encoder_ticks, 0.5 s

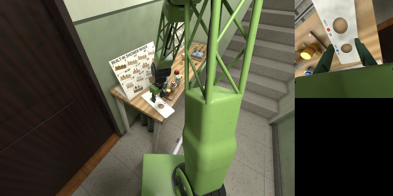R joints -17 23 141 0 16 -25, 522 142 51, 0 0 -100, -66 75 0, 61. Torso joints 573. Camera 18 197 641, 66 2 -75, 3 -100 0
1855,2307,3652,2054,2232,1762,61,573

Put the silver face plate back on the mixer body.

1855,2341,3666,2055,2183,1760,104,573
